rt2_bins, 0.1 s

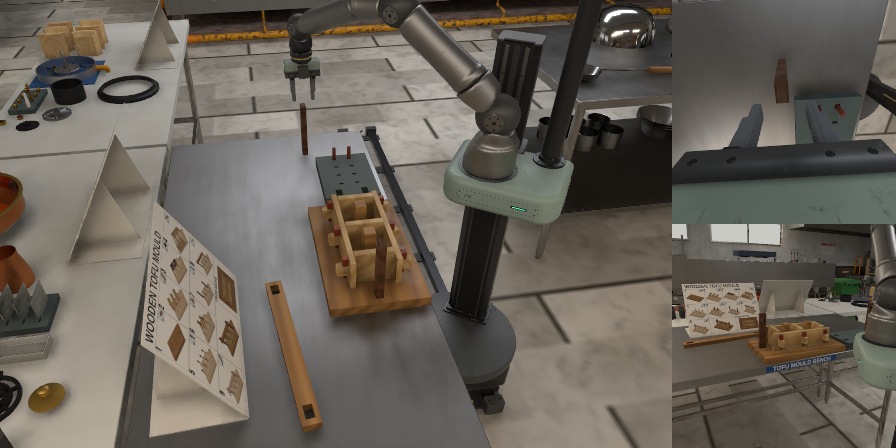R -20 -631 219, 0 1 -100, -60 80 1, 50. Base. Camera 1421 211 969, -71 -36 -61, -45 90 -1

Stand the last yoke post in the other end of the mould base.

0 128 127 128 128 128 128 140 128 128 128
